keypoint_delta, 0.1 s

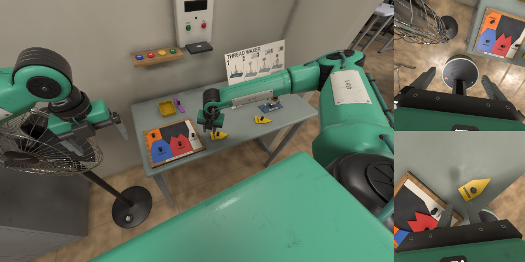R 61 590 465, 2 99 12, 97 1 -24, 34. L -261 361 241, 0 100 0, 90 0 44, 110. Camera 657, 0 79 62, 100 0 0

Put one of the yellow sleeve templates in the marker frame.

R538507521492502466495502494 L500500500
